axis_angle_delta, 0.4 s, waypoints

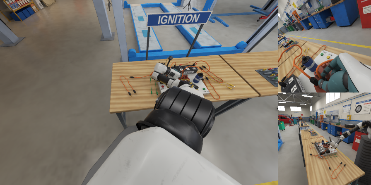R 121 -767 158, -19 -87 -45, -96 26 -11, 0, tips 15 37 124, 17 57 126, 6 43 69, -10 40 62, -21 40 55. Base. Head -52 55. Camera 34 -63 736, 35 -45 -82, -79 -61 0

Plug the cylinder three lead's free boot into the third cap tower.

position: 0.1 -0.1 -0.4; thumb: 0.1 1.5 -0.5; index: 0.2 -1.7 -0.7; middle: 0.0 0.0 -0.5; ring: 0.0 0.1 -0.5; little: 0.0 0.1 -0.3
base: 0.0 0.0 0.0
